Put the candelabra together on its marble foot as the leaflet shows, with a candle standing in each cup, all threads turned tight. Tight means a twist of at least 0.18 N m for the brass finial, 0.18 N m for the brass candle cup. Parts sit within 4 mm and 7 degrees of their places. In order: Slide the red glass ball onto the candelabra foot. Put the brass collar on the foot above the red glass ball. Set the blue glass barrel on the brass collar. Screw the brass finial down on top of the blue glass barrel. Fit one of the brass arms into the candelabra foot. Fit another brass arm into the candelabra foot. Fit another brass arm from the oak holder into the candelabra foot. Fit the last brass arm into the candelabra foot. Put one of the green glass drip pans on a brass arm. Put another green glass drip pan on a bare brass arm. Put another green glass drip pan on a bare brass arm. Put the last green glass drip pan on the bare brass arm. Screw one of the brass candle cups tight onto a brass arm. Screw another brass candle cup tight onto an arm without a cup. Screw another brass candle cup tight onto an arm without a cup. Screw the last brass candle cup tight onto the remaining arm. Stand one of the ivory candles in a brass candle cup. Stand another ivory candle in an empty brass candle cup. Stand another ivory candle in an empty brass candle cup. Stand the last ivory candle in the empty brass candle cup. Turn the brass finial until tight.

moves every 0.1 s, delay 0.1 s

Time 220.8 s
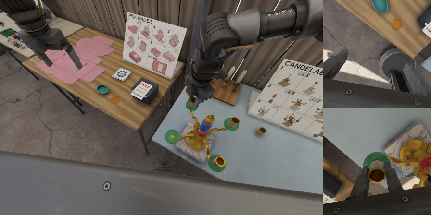C557 R535620334501600499529499404029e589528321 L409586353500600500599500488110e378501302

R500502499501567501500e500497499
R500502499502568501500
R500502499502567500500e504507501
R501502499501567500500
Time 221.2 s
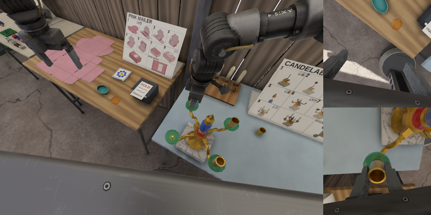C557 R534620334500600500445500416029e590528321 L409586353500600500599500488110e378501302

R501502500500562500500e503507501
R501502500500543501500
R500502499501520500500
R500502499501505500500
